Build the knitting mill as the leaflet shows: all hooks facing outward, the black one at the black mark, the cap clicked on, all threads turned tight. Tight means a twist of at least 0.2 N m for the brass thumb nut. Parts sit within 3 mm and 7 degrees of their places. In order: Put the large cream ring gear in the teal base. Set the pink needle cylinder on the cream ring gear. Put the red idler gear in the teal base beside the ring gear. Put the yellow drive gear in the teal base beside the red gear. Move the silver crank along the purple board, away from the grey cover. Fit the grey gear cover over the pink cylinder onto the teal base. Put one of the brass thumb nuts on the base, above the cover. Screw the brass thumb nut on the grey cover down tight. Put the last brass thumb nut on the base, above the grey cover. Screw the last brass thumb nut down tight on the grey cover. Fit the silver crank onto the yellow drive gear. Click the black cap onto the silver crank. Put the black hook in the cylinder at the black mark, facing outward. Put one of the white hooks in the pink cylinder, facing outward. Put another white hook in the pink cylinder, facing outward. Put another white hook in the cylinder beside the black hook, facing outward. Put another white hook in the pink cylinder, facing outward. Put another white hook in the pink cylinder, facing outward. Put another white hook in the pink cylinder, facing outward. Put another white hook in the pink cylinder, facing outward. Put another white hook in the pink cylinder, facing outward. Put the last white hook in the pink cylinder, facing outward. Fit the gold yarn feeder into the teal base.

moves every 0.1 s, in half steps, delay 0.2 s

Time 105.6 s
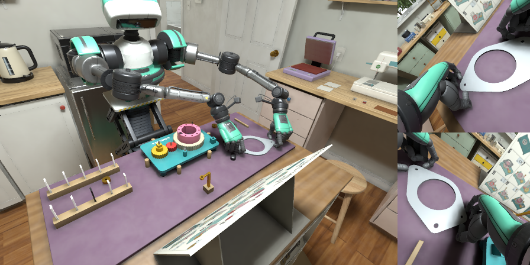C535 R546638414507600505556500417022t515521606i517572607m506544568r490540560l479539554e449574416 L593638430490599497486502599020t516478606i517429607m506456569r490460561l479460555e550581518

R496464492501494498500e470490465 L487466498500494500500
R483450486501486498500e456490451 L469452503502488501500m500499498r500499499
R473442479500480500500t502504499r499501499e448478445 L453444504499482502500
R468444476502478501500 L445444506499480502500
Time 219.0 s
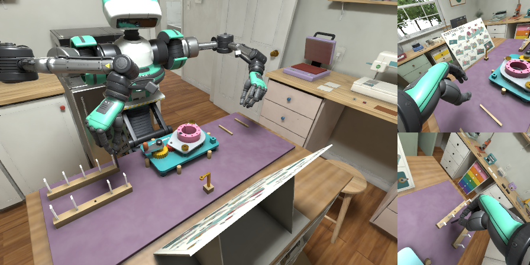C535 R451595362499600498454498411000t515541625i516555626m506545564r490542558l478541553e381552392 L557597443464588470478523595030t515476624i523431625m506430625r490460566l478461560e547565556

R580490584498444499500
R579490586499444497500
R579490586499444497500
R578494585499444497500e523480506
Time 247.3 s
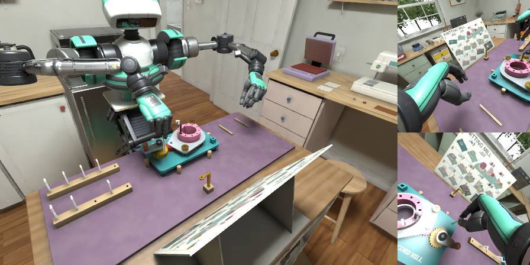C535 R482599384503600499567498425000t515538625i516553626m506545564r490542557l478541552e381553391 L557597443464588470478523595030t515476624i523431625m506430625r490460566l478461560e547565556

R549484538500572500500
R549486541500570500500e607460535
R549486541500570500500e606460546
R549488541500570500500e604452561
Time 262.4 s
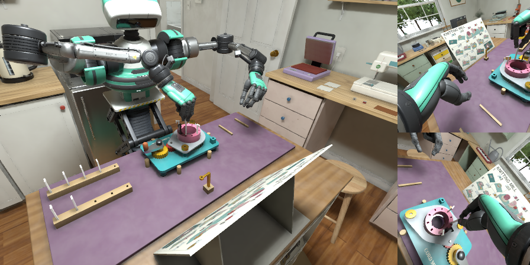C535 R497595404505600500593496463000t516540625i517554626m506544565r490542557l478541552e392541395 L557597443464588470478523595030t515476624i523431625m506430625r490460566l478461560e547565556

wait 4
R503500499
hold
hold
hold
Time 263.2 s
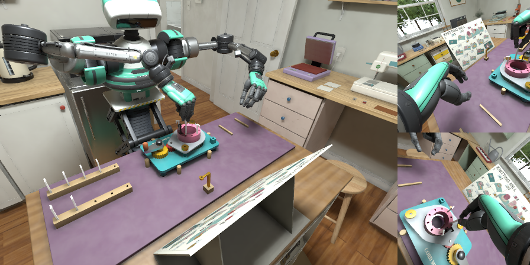C535 R497595405505600500593496463000t516540625i517554626m506544565r490542557l478541552e392541395 L557597443464588470478523595030t515476624i523431625m506430625r490460566l478461560e547565556

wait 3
R502504497496500502500
R501506498495500504500
hold
R503506499
R502506497
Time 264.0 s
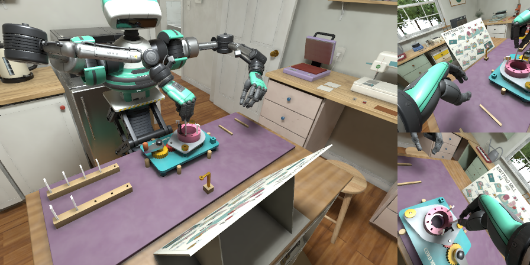C535 R497596405503600498593496463000t516540625i517554626m506544565r490542557l478541552e392540395 L557597443464588470478523595030t515476624i523431625m506430625r490460566l478461560e547565556

R502508497
R502510497
R504514498
hold
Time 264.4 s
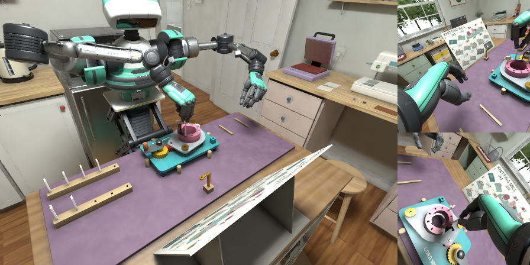C535 R497596405503600498593496463000t516540625i517554626m506544565r490542557l478541552e393540395 L557597443464588470478523595030t515476624i523431625m506430625r490460566l478461560e547565556

hold
hold
R501510498
R501518498
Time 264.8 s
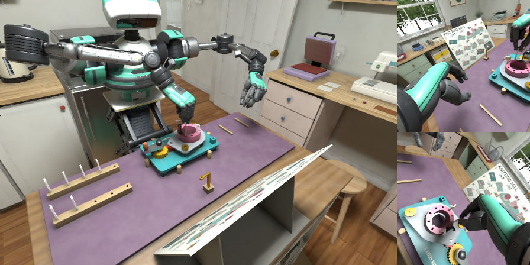C535 R497598405503600498593496463000t516540625i517554626m506544565r490542557l478541552e393541395 L557597443464588470478523595030t515476624i523431625m506430625r490460566l478461560e547565556

R502526497e487488505
R502528497e489490505
R502526497
R502520497
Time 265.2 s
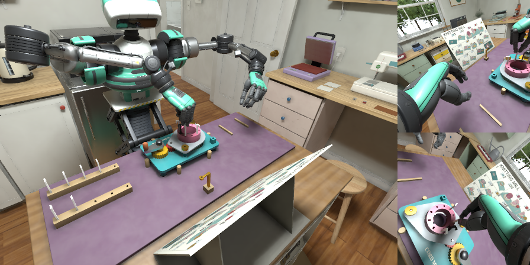C535 R497601405503600498593496463000t516540625i517554626m506544565r490542557l478541552e393541395 L557597443464588470478523595030t515476624i523431625m506430625r490460566l478461560e547565556

R502510497
hold
hold
hold
Rt501505499i500495499
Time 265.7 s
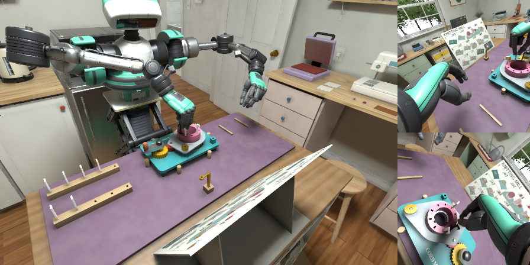C535 R497604405503600498593496463000t516540625i517554626m506544565r490542557l478541552e394542394 L557597443464588470478523595030t515476624i523431625m506430625r490460566l478461560e547565556

Rt501500500i500501500
Rt500499500
Rt500498500i500501500
Rt500498500i500502500
Rt500497500i500503500
Rt500495499i499505499m500500502r500500502l500500502
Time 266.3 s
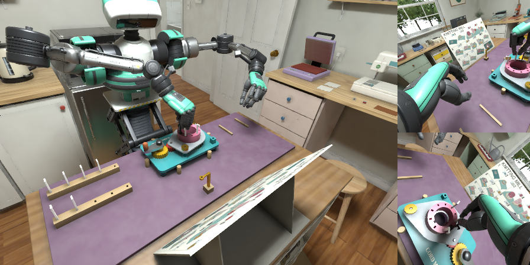C535 R497604405503600498593496463000t516538625i517556626m506544565r490542557l478541552e394542394 L557597443464588470478523595030t515476624i523431625m506430625r490460566l478461560e547565556

Rt500496499r500500504l501497503
Ri499502499m500499507r500499503l501498504
Rt500499500r500497504l500499502
R504496498r500498504l500500502
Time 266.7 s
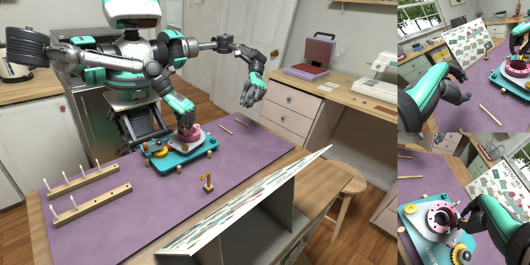C535 R497604405503600498593496463003t515534624i516560625m506544566r490542560l478540554e394542394 L557597443464588470478523595030t515476624i523431625m506430625r490460566l478461560e547565556

R501486498m500500502r500498503l500500502
R495474494500496500500m500500502r500500502
R479466485500490500500t500501500m500500502r500500502l501500502
R455472474500480500500
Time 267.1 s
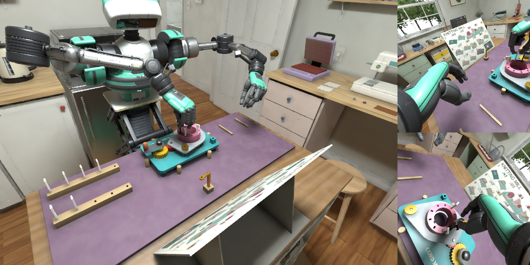C535 R497602405503600498593496463004t515533625i516560625m506543572r490539564l478539557e393541394 L557597443464588470478523595030t515476624i523431625m506430625r490460566l478461560e547565556

R428490463501468503500
R409510452501460503500r500501501l500500501e379540507
R400518448501456503500e376550515
R396520446501454503500e382552523
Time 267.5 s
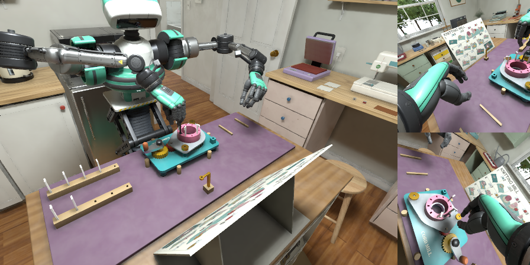C535 R486598400502600498598497479003t515534625i516560625m506543574r490540566l479539559e382544394 L557597443464588470478523595030t515476624i523431625m506430625r490460566l478461560e547565556

R396520446502452504500
R396524446502452504500
R396524446501452503500
R395528445499454504500
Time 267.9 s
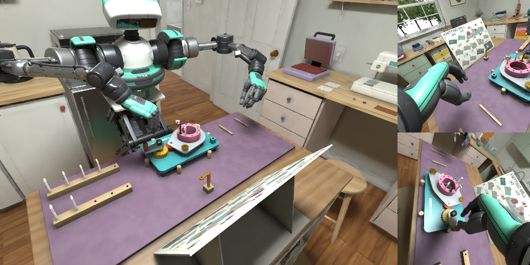C535 R465601390502600499599498511003t515534625i516560625m506543574r490540566l479539559e362555396 L557597443464588470478523595030t515476624i523431625m506430625r490460566l478461560e547565556

R395530448501454506500
R400528448501454506500
R407526451499458504500
R422526458501464503500
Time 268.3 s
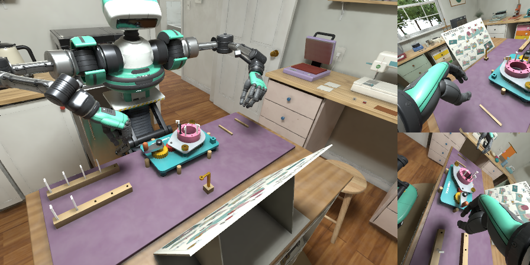C535 R443606381500600499591500541003t515534625i516560625m506543574r490540566l479539559e352562401 L557597443464588470478523595030t515476624i523431625m506430625r490460566l478461560e547565556

R442530468501474503500
R464530478501484503500
R485528487501492503500
R496520495
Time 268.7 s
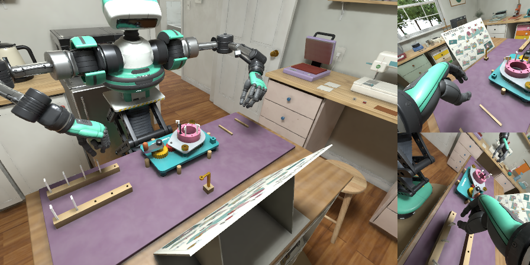C535 R429611374500600499580501561003t515534625i516560625m506543574r490540566l479539559e348565403 L557597443464588470478523595030t515476624i523431625m506430625r490460566l478461560e547565556

hold
hold
hold
hold
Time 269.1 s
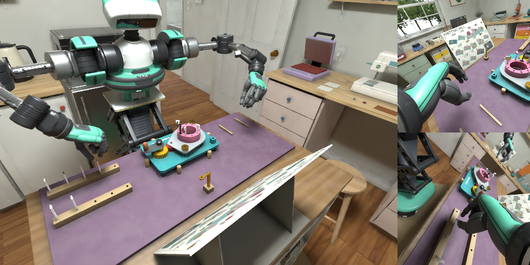C535 R427614373499600499578501562003t515534625i516560625m506543574r490540566l479539559e348566403 L557597443464588470478523595030t515476624i523431625m506430625r490460566l478461560e547565556

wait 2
R502510494
R500516493501498503500
R499524494501496503500
R501524496e477502516
R501522496e474500516
